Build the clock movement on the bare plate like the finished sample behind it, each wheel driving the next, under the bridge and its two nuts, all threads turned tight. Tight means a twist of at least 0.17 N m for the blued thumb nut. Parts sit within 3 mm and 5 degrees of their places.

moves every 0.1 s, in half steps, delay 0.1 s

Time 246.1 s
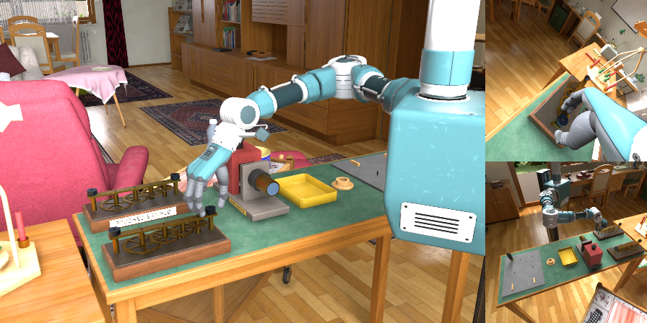C520 R479616497500600501424500436040t515518624i524573626m506574625r490540566l478539559e566554554

Rt500504500i500493500m500495500
Rt500504500i500493500m500495500
Rt500504500i500493500m500495500
Rt499504500i500493499m500495500
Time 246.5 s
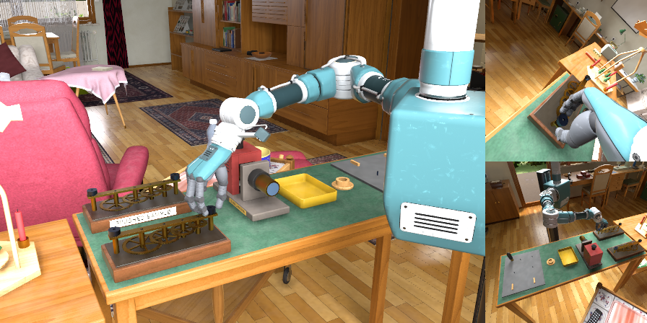C520 R479616497500600500424501436028t516523624i524564626m506567625r490540566l478539559e566554554

Rt499505500i500498499m500495500
Rt500505500m500495500
Rt500501500m500495500
Rt500502499i499498499m500499499
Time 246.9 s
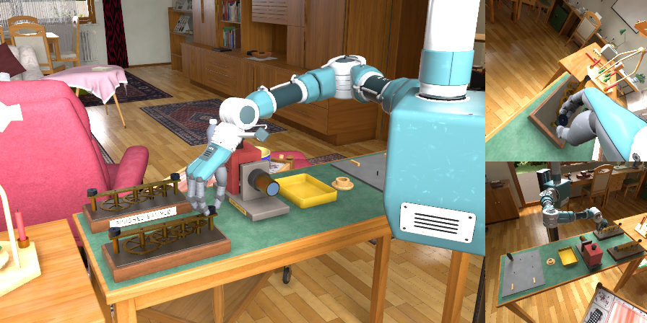C520 R479616497500600501424501436020t515527625i524562626m506561626r490540566l478539559e566554554

Rt501515495i498491497m499493496r500500499l501500499
Rt503529489i498485495m499487493r500500497l501500497
Rt504537484i497480493m499482491
Rr500500497
Ri496481492r500500497l500500498
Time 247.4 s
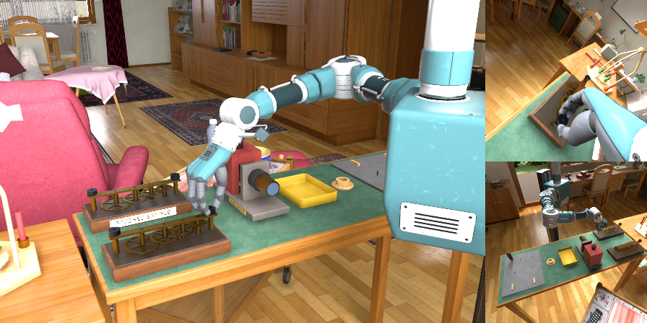C520 R479616497500600500424500436014t512531623i524560626m507560625r490540563l479539556e566554554

Rt507534485l500500498
Rt507528489i497484493m498486493r500500497l500501498
Rt508526490i497485494m498487494r500500497l500501498
Rt508530488i496484493m498486493l500501498
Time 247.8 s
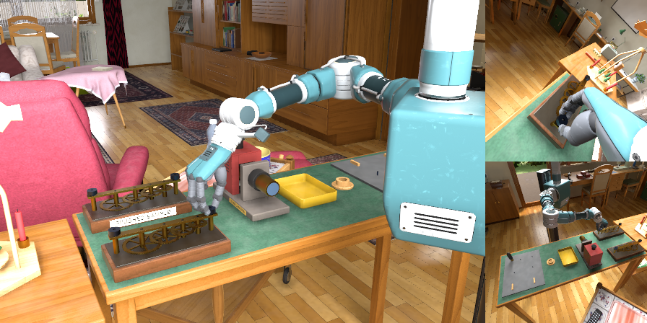C520 R479616497500600500424500436014t512530624i525560625m506560625r490540560l479540554e566554554

Rt508533485i496482492m499484492r500501497l500501498
Rt509535484i496481492l500501498
R502498497500512500500
R502498497500532500500i496480492r499501499
R502498497500546500500
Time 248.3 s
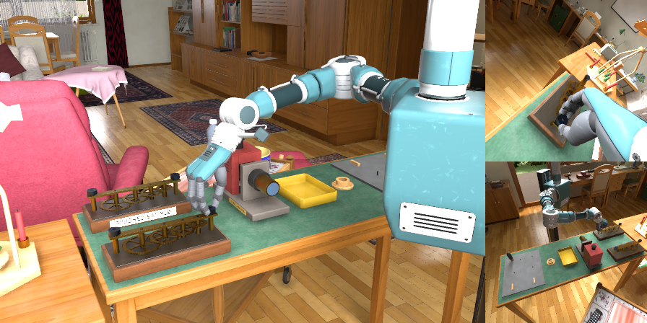C520 R479616497500600500422500437014t512531623i524560625m506559625r491541557l478541551e566553554

R502498497500552500500
R503500495500554500500t511533485i493480491r500502499
R501500494503554499500
R501500494503554499500t515532485m499485492
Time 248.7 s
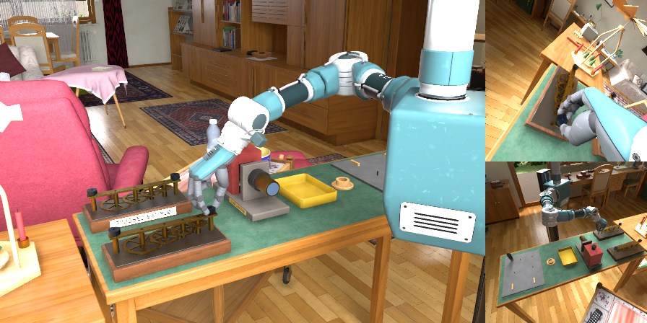C520 R479616497500600500404500471012t509533623i525560625m506558624r490543556l478542551e566551554

R500500496500556500500e477496491
R502500497500556500500
R500500496500556500500t516534484i496478490m500486493
R500500496503548499500
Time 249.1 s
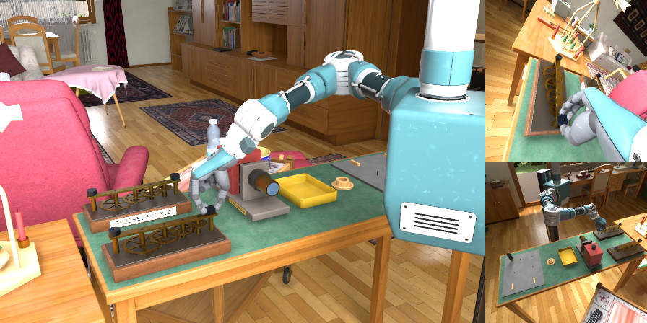C520 R479616497500600500400500508012t509532623i523561625m505558624r490543556l478542551e561551552

R499500497503534499500t518534484m501487493
R500498493500524500500m501491495
R499498490500520500500
R500498488500518500500
